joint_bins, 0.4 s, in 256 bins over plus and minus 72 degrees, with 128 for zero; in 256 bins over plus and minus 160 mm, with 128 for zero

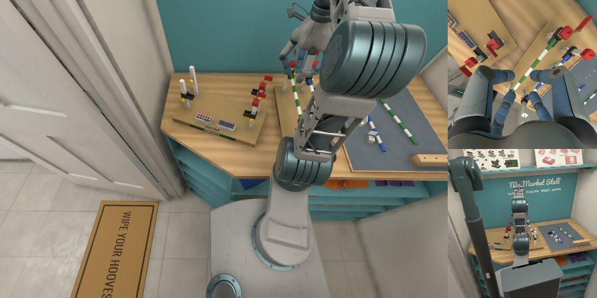R joints 16 -3 -2 95 -4 87 94, 525 -110 253, 0 0 -100, -22 -97 0, 47, tips 0 -33 157, 33 0 157, 0 33 157, -33 0 158. Torso joints 578. Base. Camera 7 160 674, 50 -3 -87, -5 -100 0

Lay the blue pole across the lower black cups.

146 132 136 128 133 119 118 75 128 128 128 128 128 128 128 128 128 128 128 128 128 128 128 128
